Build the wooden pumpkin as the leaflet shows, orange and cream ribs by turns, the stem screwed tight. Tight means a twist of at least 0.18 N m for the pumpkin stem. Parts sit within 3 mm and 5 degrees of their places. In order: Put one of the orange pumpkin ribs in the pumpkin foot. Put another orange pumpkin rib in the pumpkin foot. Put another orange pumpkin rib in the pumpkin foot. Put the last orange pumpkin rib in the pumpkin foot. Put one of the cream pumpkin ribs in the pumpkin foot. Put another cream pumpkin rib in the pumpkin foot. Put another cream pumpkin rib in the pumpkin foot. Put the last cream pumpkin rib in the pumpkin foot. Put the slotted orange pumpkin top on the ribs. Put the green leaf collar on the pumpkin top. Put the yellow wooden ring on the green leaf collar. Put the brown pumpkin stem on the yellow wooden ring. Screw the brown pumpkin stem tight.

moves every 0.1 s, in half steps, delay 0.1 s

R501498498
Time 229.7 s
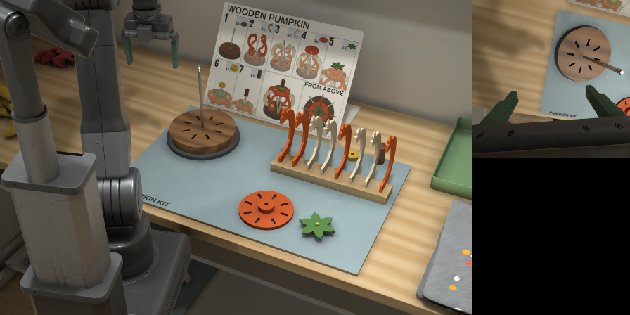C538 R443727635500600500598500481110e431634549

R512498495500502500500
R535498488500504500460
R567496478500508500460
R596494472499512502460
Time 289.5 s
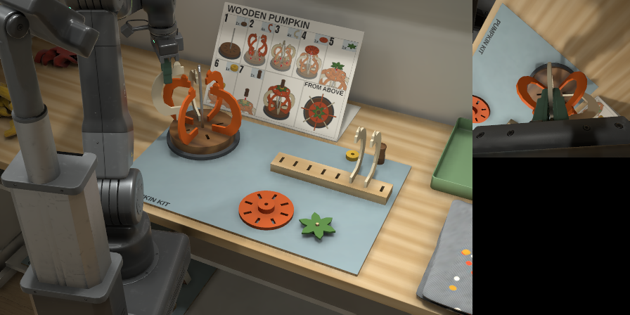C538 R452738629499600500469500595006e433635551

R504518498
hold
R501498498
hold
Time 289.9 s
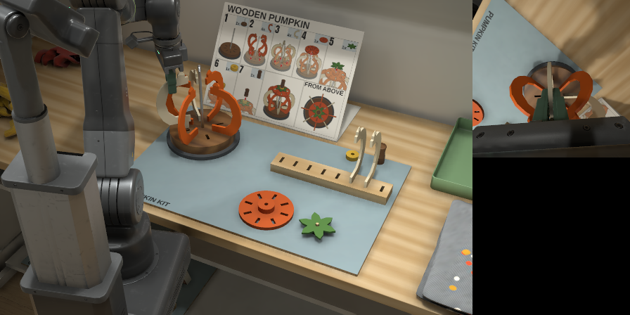C538 R454743630500600500469500595006e434636554

hold
hold
R501500498
R503500497
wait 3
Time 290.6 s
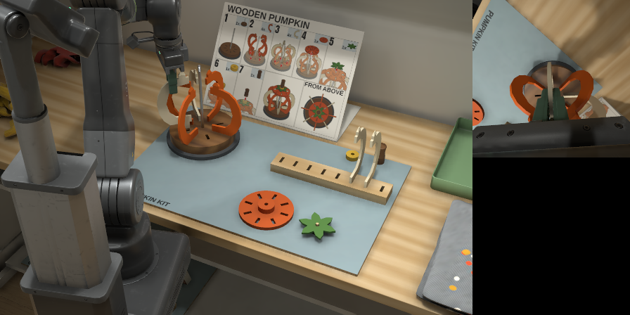C538 R454743630500600500469500595006e434636554

hold
R498504499
R500508497
R500508497
R501508498
R500508500
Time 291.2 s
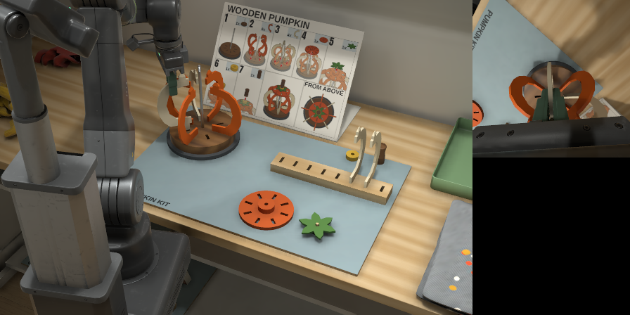C538 R454745630500600500469500595006e434636555

R498508499
R500508497
R500508497
R500508497
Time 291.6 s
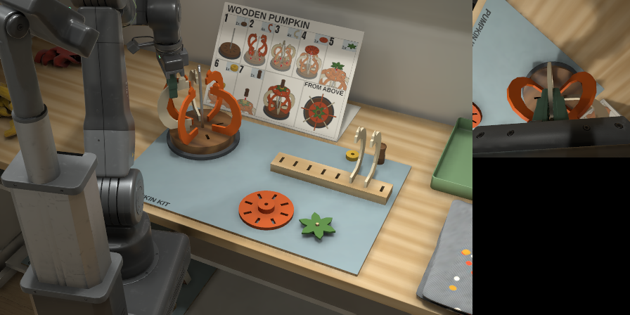C538 R454747630500600500469500595006e434636556

R498508499
R500508500
R501510498
R501510498
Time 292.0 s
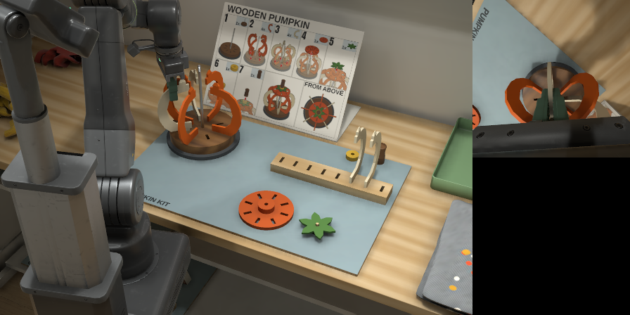C538 R454749630500600500469500595006e434637557

R498506499
R498502499
hold
hold
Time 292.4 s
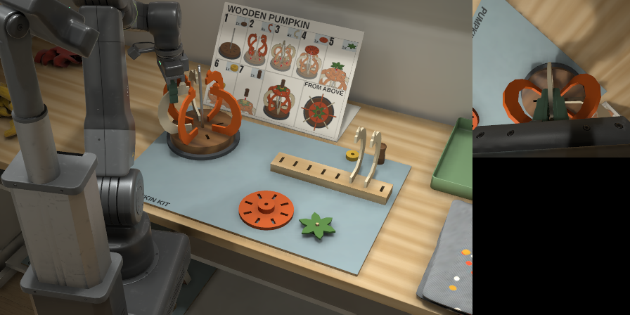C538 R454751630500600500469500595006e434637558

R501500498500500500519
hold
hold
hold
R500490497
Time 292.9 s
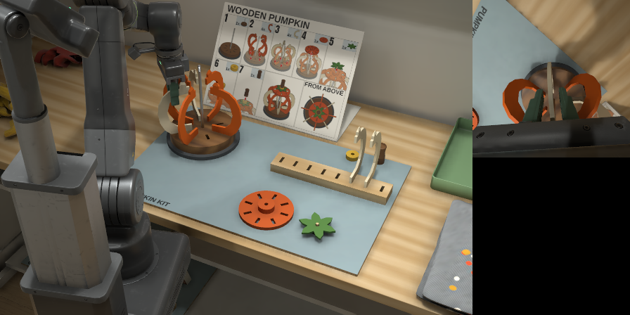C538 R455751630500600500469500595025e434637558

R500470497
R500446497500506500500
R505424497500518500500
R520412489500532500500
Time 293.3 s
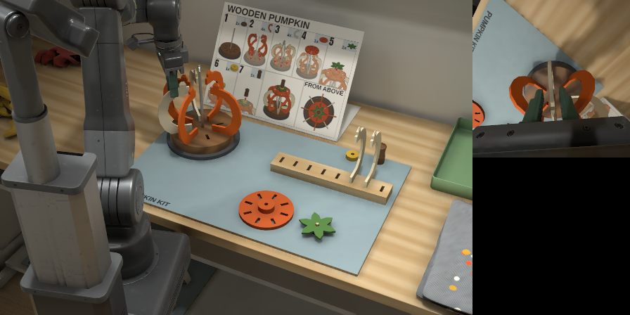C538 R455743629500600500472500596025e434636555

R551416475500546500500
R580428463499554502500
R596442459499556502500
R602456459497556500500
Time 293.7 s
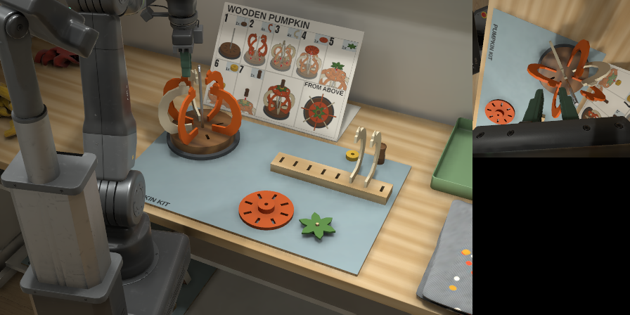C538 R468725624499600500507500600025e436633545

R605470459498556499500
R608480461498556499500
R609486463498556499500
R611494464496558499500
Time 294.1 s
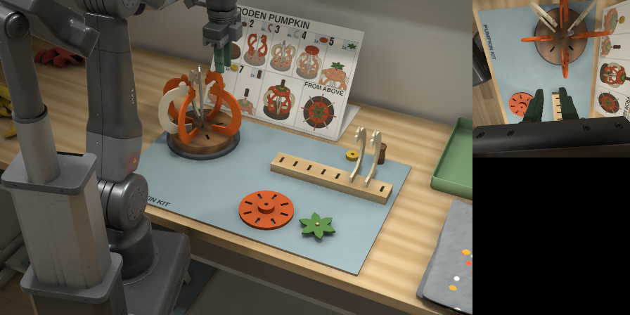C538 R491719615499600499548501587025e440633543

R611500464497558497500
R611504464497556497500
R611506464498556499500
R610510465498556499500
